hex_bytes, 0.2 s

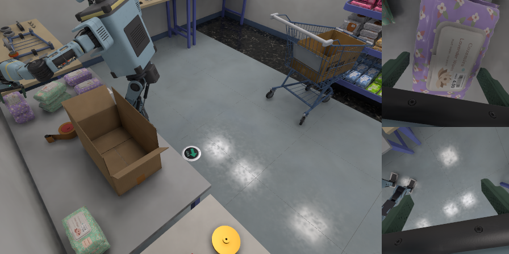R -814 704 1992, -20 98 4, -39 -12 91, 110. L -1146 956 1155, -15 98 -13, -71 -20 -67, 110. Base. Camera 1098, -1 73 68, 100 1 0

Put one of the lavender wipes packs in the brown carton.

8008008008008008000008038498427D98077F3012800800800
